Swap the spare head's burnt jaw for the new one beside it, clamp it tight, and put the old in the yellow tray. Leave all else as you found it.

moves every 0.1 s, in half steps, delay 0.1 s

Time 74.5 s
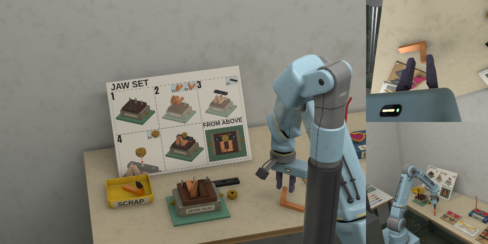C530 R558751590500600500414500551025e562641534

R505534498
R505522498
R503512497
hold
hold
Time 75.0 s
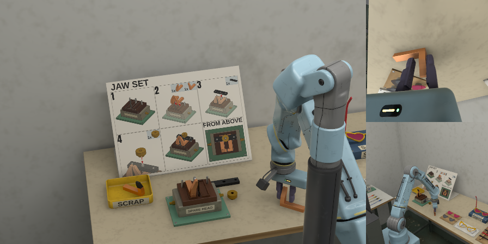C530 R559759590500600500414500551025e561645538

R500498500502500501475
hold
R500500500500500500500
hold
hold
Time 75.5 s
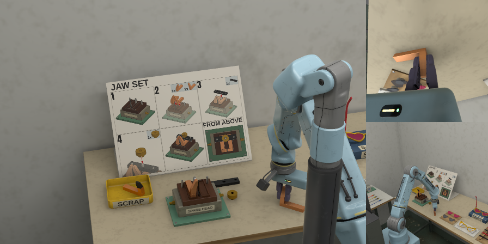C530 R559759590500600501414500551012e561645538

hold
hold
R496490500500496500500
R487476499500490500500
R470456493500472500500
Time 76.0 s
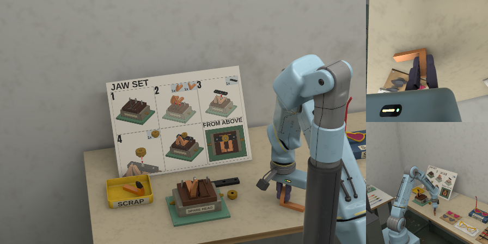C530 R558758590500600501413500550011e561644537

R450440490500450500500
R438432487500432500500
R433434487500420500500
R435440488500414500500
R437444489500412500500
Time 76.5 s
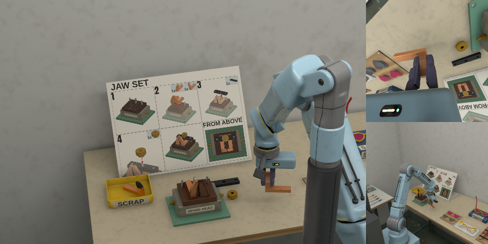C530 R543741587500600501400500492011e563637527

R440448488500414500500
R440450488500414500500
R435452488500412500500
R433456487500412500500
R427460486500414500500
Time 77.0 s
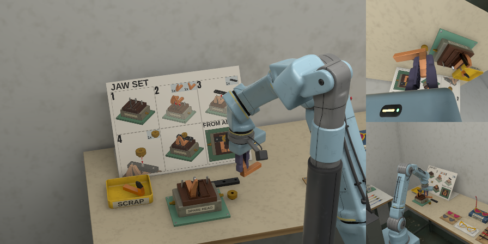C530 R528728584500600501432500426011e564635524

R423466485500416500500
R425486486500422500500
R433512487500434500500e469518514
R451542491499448502500
R473570496501462503500
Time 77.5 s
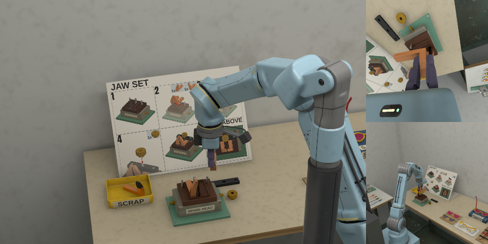C530 R508723580500600500501500400011e559638526

R491574500502478501500
R498558499
R501534498
R503514499
R500502500500500500500
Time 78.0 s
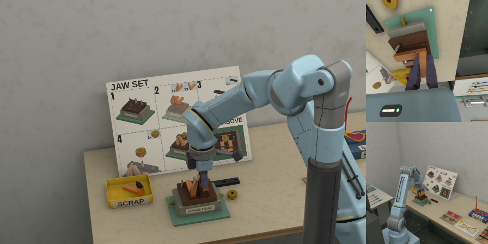C530 R504739579500600501520501402011e554643532

hold
hold
R500504500
R499514502
R498518504
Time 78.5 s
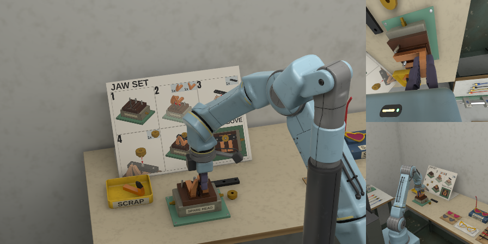C530 R504740579500600501521501402011e554644533

R499514502
R500508500
hold
hold
R500502500500500500520
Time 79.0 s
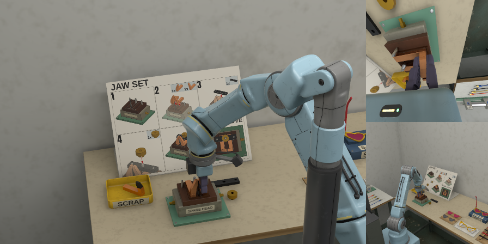C530 R504743580500600501521501402011e553645534

hold
hold
hold
R500498500
R501488498
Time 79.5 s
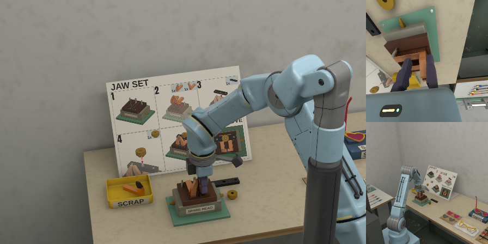C530 R504743580500600501521501402032e553645534

R501472494
R501450494
R502434501
R506430511
R513440526
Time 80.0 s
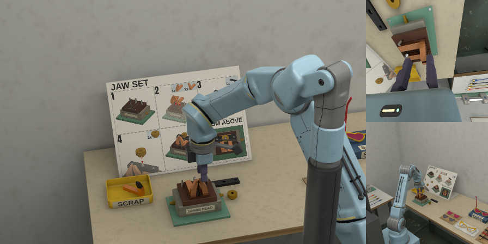C530 R504731579500600501521501402032e556641530

R524464548498500499500
R534482570
R542496585
R543500588
R542504585
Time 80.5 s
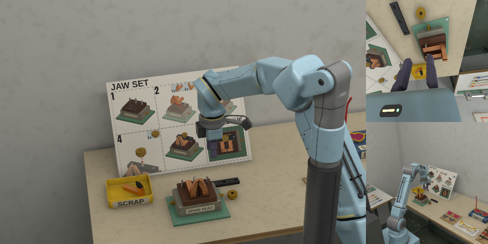C530 R514723599500600500521500402032e561645538

R538512577
R529532557
R517556534
R507580514
R501594503
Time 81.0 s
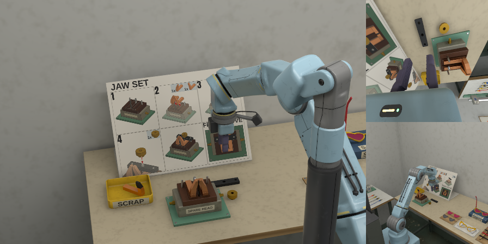C530 R520733612500600500521500402032e562652547

R500594500
R500584500
R501564498
R500542500
R500520500
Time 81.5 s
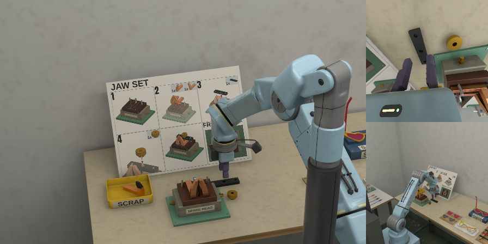C530 R520754612500600500521500402032e559660554

hold
hold
hold
R500514500
R500528500
R499532502
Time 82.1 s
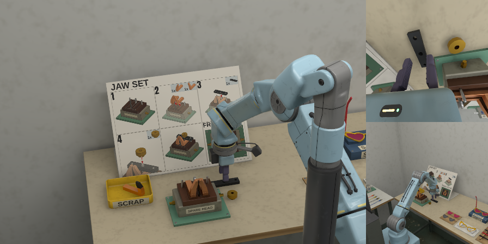C530 R520758612500600500521500402032e558662556

R498524505499500502500
R498512504
hold
hold
hold
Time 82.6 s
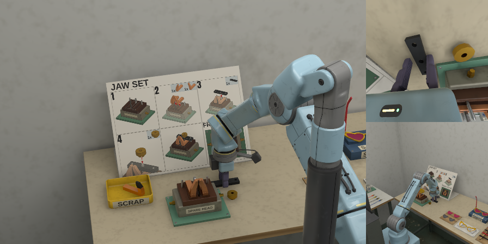C530 R520762612499600500521500402032e558664557

R500500500500500500468
hold
hold
hold
hold
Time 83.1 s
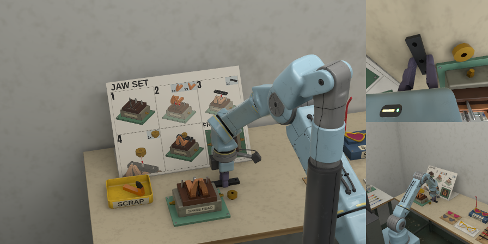C530 R520762612499600500521500402021e558664557

hold
R500498500
R500484500
R500464500
R497440497
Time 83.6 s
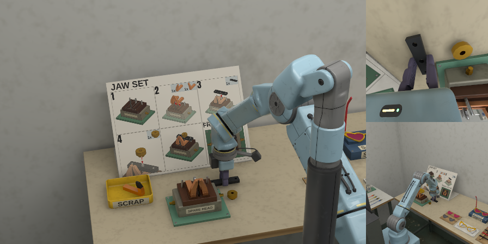C530 R520760612499600500521500402021e558664557

R491424491
R478420477
R463426461
R446440445
R437460436
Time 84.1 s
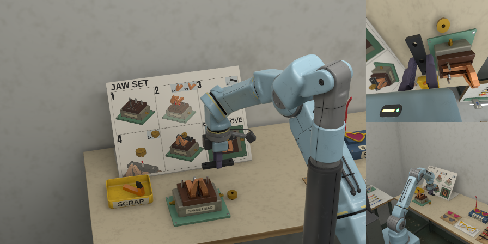C530 R512739604499600500521500402021e558652546

R437480436
R442492440
R457504454
R473510472
R488506488
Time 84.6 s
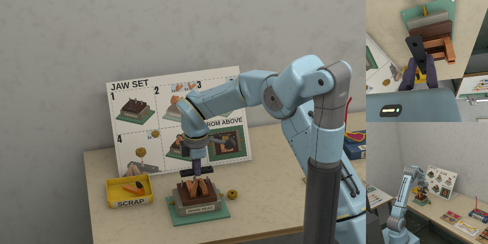C530 R499737591499600500521500402021e552650540

hold
hold
hold
R500510500
R501520503500502500500
R501526503
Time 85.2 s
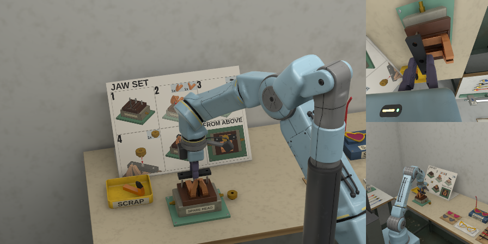C530 R498739590499600500521500402021e551651540

R502524501
R502518501
R500512500
hold
hold
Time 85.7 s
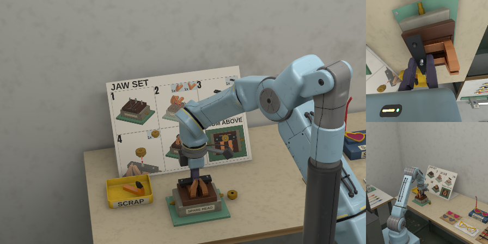C530 R498743590499600500520500402021e550652541

R500490500
R500478500e497492488
R500472500e498490486
R500476500e502492490
R500486500e502496496
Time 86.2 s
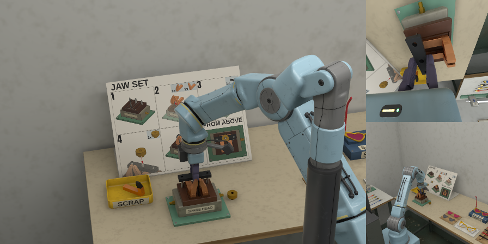C530 R499739590499600500520500402021e550650539

Re501498498
hold
R500500500
hold
R500510500
R500518500500498500500
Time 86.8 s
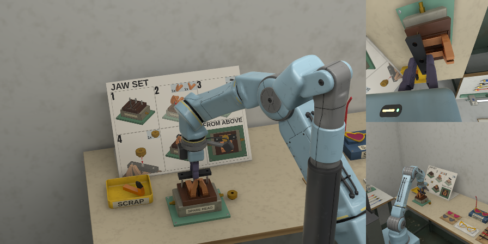C530 R498738590499600500520500402021e550650539

R500522500
R500520500
R500516500
R500512500
hold
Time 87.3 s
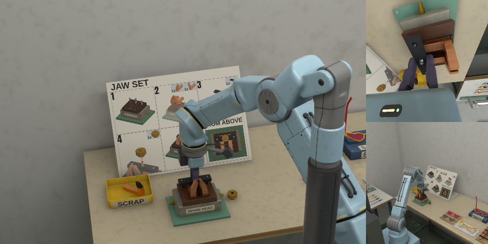C530 R498743590499600500521500402021e549652540

hold
R500502500500500500517
hold
hold
hold
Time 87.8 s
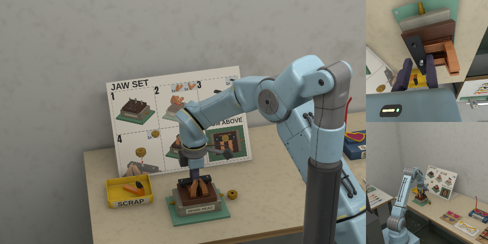C530 R498744590499600500521500402038e549652540

R500498500
R499488497
R502472495
R509456495
R520450500
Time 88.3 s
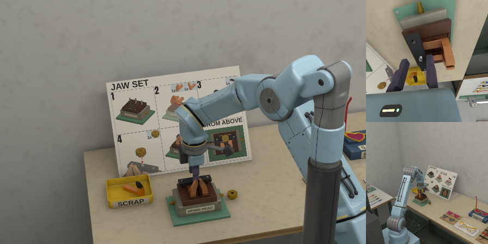C530 R499738589499600500521500402038e551649538

R542470508
R566502510501500498500
R582536513
R584558514
R575572514
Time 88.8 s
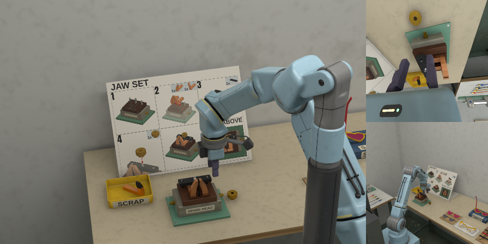C530 R517741592500600500521501402038e560646539

R558576509
R535566505
R516548503
R504526500
hold
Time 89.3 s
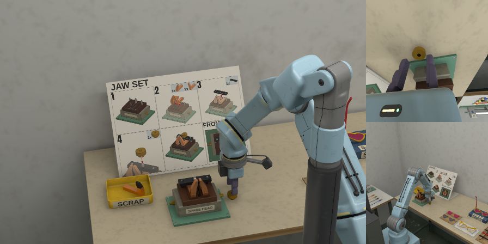C530 R526756594500600500521500402038e562650544

hold
hold
R498514499
R497526501
R498526504
R500520504
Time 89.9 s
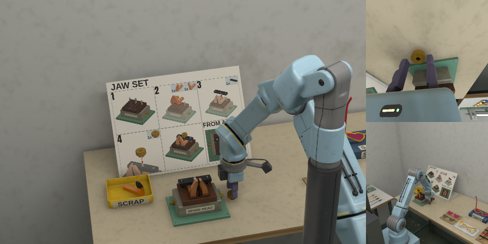C530 R525759594500600500521500402038e561651546

R498510504
R499504502
hold
hold
R500500500500500500462
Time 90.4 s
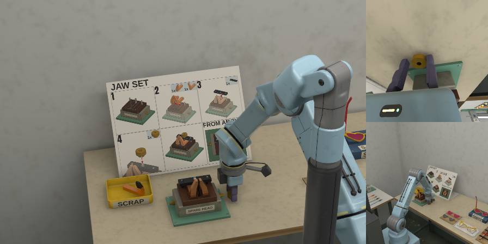C530 R525762594500600500521500402038e560653548

hold
hold
hold
hold
hold
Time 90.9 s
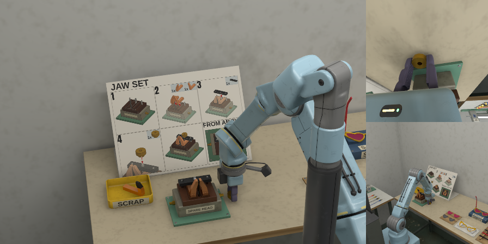C530 R525762594500600501521501402027e560653548

R500498500
R500482500
R500464500500498500500
R497444501500480500500
R496434500500460500500
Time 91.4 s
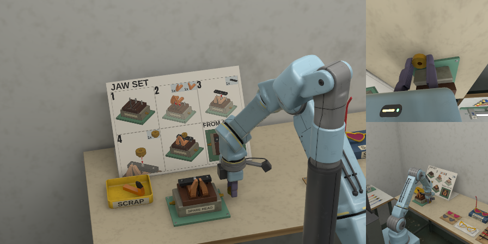C530 R525756594500600500523500403027e561651546

R489436499500440500500
R482442501500426500500
R476452500498422499500
R471458500499422502500
R467466500499420502500
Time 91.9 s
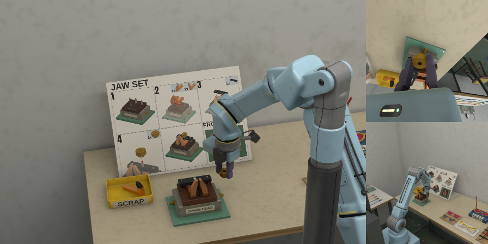C530 R520741594500600500576500435027e567646543

R463472499500420500500
R456478500500420500500
R452482500499422502500
R450490499499426502500
R448498498500434500500
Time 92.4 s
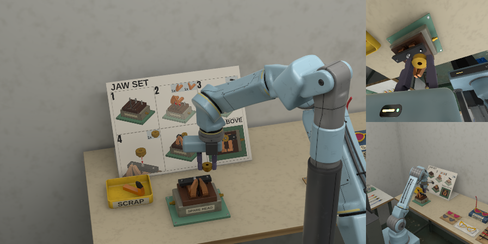C530 R509734594499600500600501505027e567649546

R459510499500454500500
R476520500500472500500
R491516500
R496506498500496500500
hold
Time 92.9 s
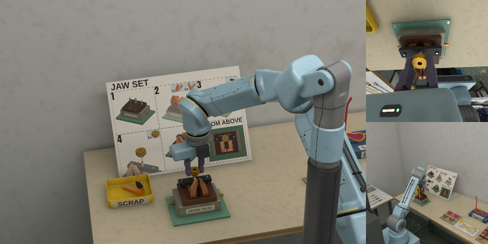C530 R501737594500600500593500536027e563654550

hold
R500506500
R500510500
R499512502
R500510500
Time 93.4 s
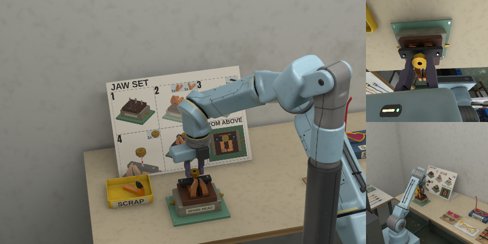C530 R501739594500600500593500536027e562655550

hold
hold
R503502499500532500500
R502502495500566500500
R502502492500588500500
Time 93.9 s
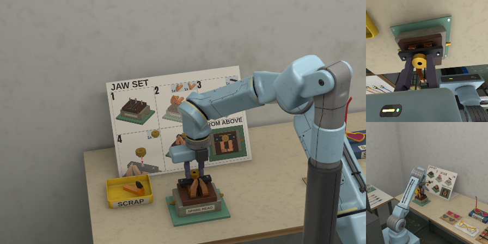C530 R501739593500600500598500520027e562654550

R500502491500600500500
R498502490500604500500
R495502491501606498500
R494502493499608497500
R492502494499610497500e466494473
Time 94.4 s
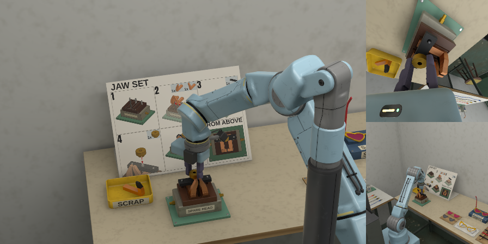C530 R500739590499600500574500433027e557651544

R491502496499610497500e462496474
R489502499499610497500
R488502501499612497500
R488502503499614497500
R489502506499616497500
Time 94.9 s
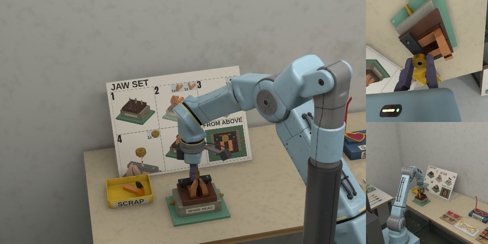C530 R497739589499600500478500403027e548650537

R490502508497614497500
R492502512496614498500
R494502513498616499500
R496502514498616499500
R498502514498614499500
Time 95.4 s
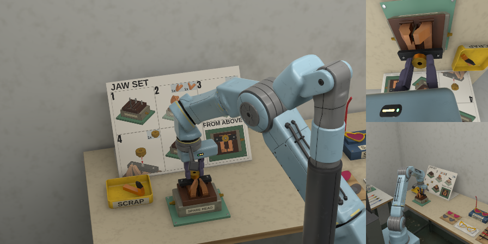C530 R495739592499600500403499476027e539652533

R502502514499614497500
R504502515499614497500
R507502514498616499500
R508502510499614497500
R511502509499614497500
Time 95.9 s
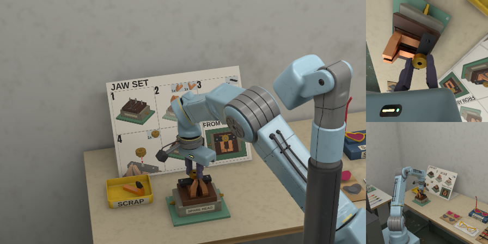C530 R496739595499600500442500582027e530657528

R512502508499616497500e465520480
R513502506499616497500e462522476
R513500501498616499500
R512500499498616499500
R511500496499616497500
